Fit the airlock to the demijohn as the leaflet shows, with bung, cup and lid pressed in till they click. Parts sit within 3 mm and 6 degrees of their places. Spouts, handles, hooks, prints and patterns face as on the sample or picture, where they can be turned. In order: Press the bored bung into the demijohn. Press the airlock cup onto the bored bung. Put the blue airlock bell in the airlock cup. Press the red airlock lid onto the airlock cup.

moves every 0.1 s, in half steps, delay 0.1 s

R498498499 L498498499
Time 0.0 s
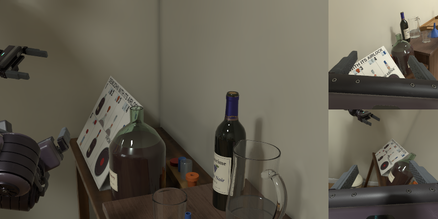C519 R435594469491507599590459511110e382540390 L400582599596507472472539412110e325503626

B504500497
B513501490
B525502481
B535503474
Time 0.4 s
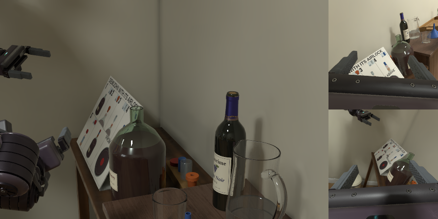C519 R437593468493507600590458509110e383540390 L404581598595507470470539413110e329503627

R510504501 B543503468
B547503465
B547503465
B542503468
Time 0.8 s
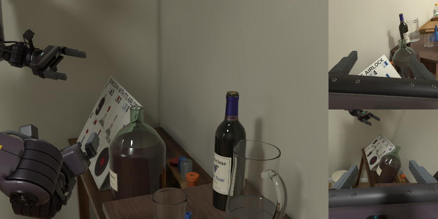C519 R454594463503507600591459500110e390540391 L434582596592507461461539416110e358503631

B535503473
B525502480
B513501489
hold
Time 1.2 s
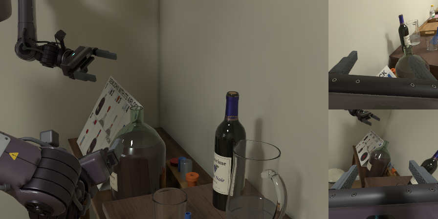C519 R465594457510507599591459493110e396540390 L456582591589507454455539419110e385503633

hold
L494498499
hold
hold
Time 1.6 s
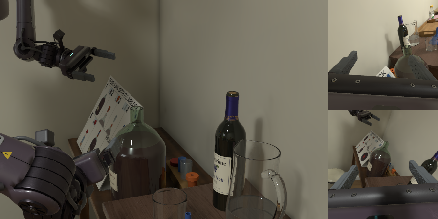C519 R463593457510507599591458493110e396540390 L453581591589507454455539419110e386503632

hold
hold
hold
hold
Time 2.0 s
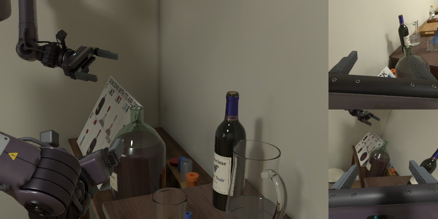C519 R464594457511507599591459493110e397540390 L455582591589507454455539419110e387503632

hold
R498502500 L498502500
R500512500e504514501 L500512500e500514500
R500526500e502530500 L500526498e502528500
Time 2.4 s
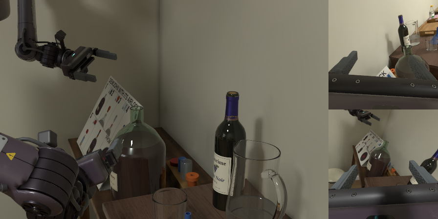C519 R464594457510507599591459493110e397540390 L455582591589507454455539419110e387503632

R498540500e502540500 L498538498e500540500
R498548498e508544503 L498548500e492548497
R498548498e508542503 L498548500e492548497
R498542500e504540501 L498540500e498542500
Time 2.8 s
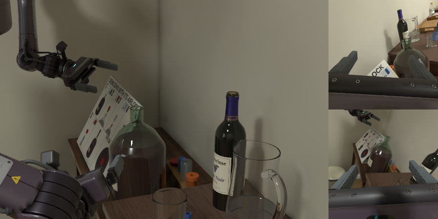C519 R464604457511507599591459493110e398548390 L455592591589507454455539419110e386512632

R498538500e500540500 L498538500e502538500
R498536500e500540500 L498538500e504538501
R498536500e500540500 L498536500e502538500
R498538500e502540500 L498538500e500540500
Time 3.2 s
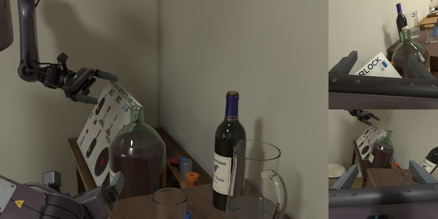C519 R464613457511507599591459493110e398557390 L455601591589507454455539419110e385521632

R496540499e502540500 L496540499e500540500
R498538500e502540500 L498538500e500540500
R498538498e500540500 L498538500e502538500
R498530498e496538497 L498530498e508532503
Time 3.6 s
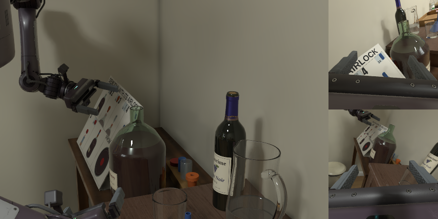C519 R464622457510507599591459493110e398565391 L455610591589507454455539419110e385530632

R498518500e492530497 L498518498e512520504
R498506500
hold
hold
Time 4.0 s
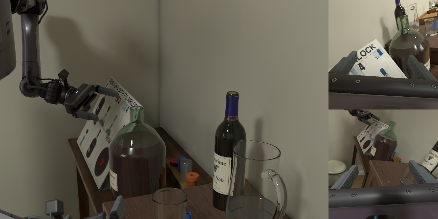C519 R464625457511507599591459493110e397572390 L455613591589507454455539419110e387535632

hold
hold
L508494487501504492494
L522486475502510484488
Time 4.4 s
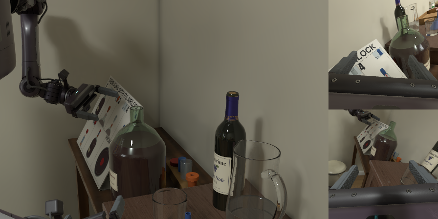C519 R464625457511507599591459493110e397571390 L455613590588507454455539420110e387535632

L538476463503518480500
L551468453505524480482
L566462451508528483500
L575458454512530490494
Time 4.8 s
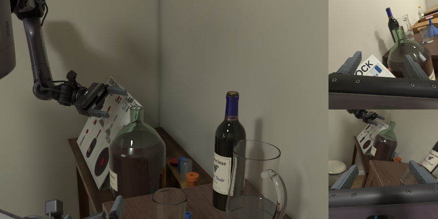C519 R464625457511507599591459493110e397571390 L465607582581496441450548428092e387538632

L580456461514532498500
L579458467518532505493
L579466471521528509500
L574474476522522513494
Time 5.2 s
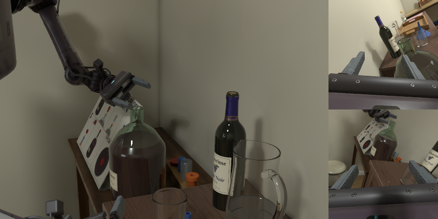C519 R464625457511507599591459493110e397571390 L483599573565503424436556448079e396531633

L563482483524518516500
L551490485522514515494
L542496490520510513500
L533500493520508513494
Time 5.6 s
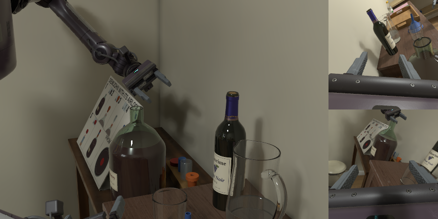C519 R464625457511507599591459493110e397571390 L497595569553522418424556466067e400526634

L529504492519506511500
L529506492519506511500
L529510492520506513500
L532516490524504516500
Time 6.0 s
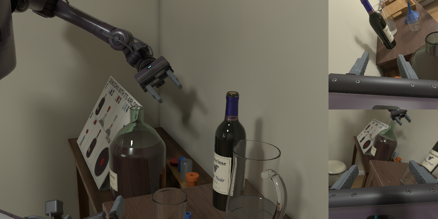C519 R464625457511507599591459493110e397571390 L505596568547538420418553477061e400535632

L532524490528504518500
L532528488530504518500
L532536488532504519500
L530544488532504519500e577522467
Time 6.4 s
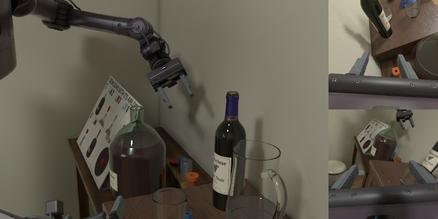C519 R464625457511507599591459493110e397571390 L513602566538559429411545490061e411546628

L526552490532502519500e577510467
L523560491532500519500e576506462
L520572491531498521500e577510454
L517582492531498523500e577512444
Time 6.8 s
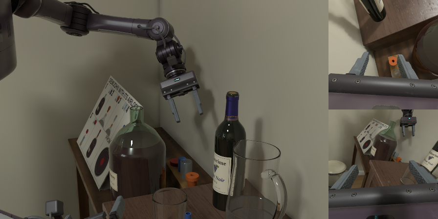C519 R464625457511507599591459493110e396571390 L519615563527579445405532501061e427549621

L511592492527498524500e578510436
L505598493523498525500e577508428
L501598494519496525500e574504422
L497590495513496524500e569500415
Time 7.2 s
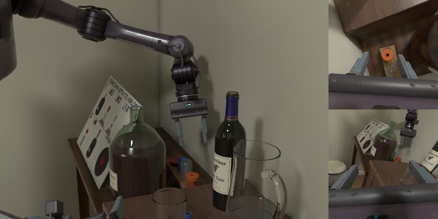C519 R464625457511507599591459493110e396571390 L522636562510592461401513504061e443551608

L496568499507496519500e556500419
L496546501502496512500e540500435
L495522503
hold
